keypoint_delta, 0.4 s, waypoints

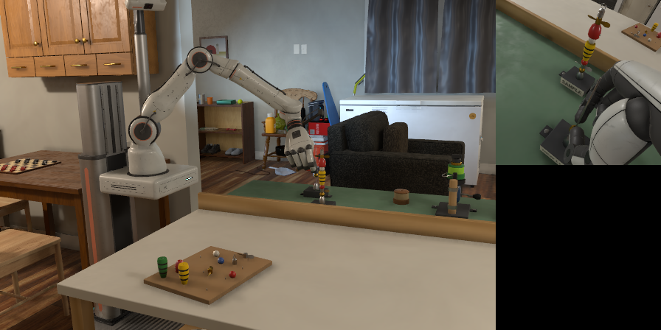R 245 444 1885, 33 94 -7, -19 -1 -98, 0, tips 24 50 154, 26 80 156, 9 62 94, -14 59 84, -31 57 76. Base. Camera 535, -1 21 98, 100 3 0

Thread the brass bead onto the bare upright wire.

R497541500507498504505498496t500504501i500496501m499500512r500498510l501498509 B500500500
